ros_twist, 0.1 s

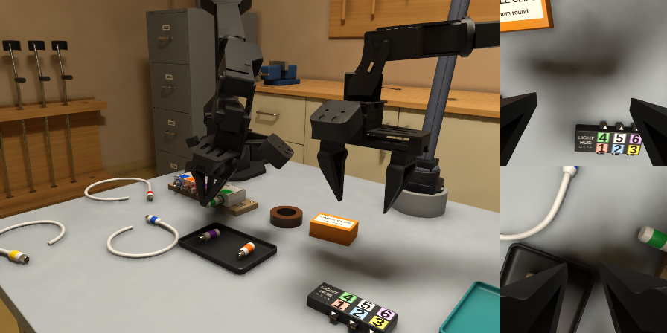R 338 -245 61, 8 -25 -97, -92 -39 2, 23. L 289 6 109, 2 1 -100, 1 100 1, 66. Camera 787 218 315, -74 -61 -29, -64 77 0

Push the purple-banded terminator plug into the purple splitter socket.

right_twist: {linear: {x: 0.042, y: 0.051, z: 0.006}, angular: {x: 0.04, y: -0.02, z: 1.87}}
right_gripper: {position: 0.023}
left_twist: {linear: {x: 0.000, y: 0.000, z: 0.000}, angular: {x: 0.00, y: 0.00, z: 0.00}}
left_gripper: {position: 0.066}
